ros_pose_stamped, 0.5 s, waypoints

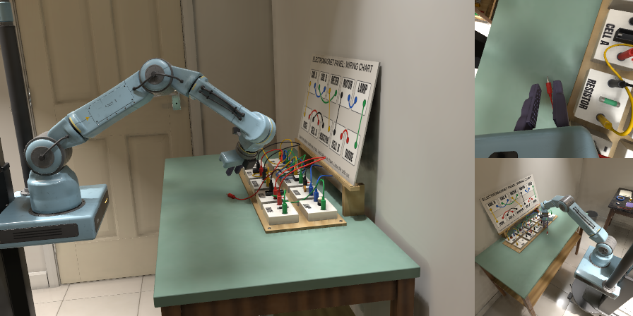R 621 -26 887, -30 56 -77, 88 47 0, 21. Base. Camera 468 -1476 1304, 10 96 -25, 99 -12 -6
pose: {position: {x: 0.6208, y: -0.0265, z: 0.8872}, orientation: {x: -0.485, y: -0.806, z: -0.174, w: 0.292}}
gripper: {position: 0.0208}
base: {forward: 0.0000, left: 0.0000, turn_left: 0.000}

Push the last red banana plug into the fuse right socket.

pose: {position: {x: 0.6168, y: -0.0364, z: 0.8358}, orientation: {x: -0.495, y: -0.789, z: -0.193, w: 0.308}}
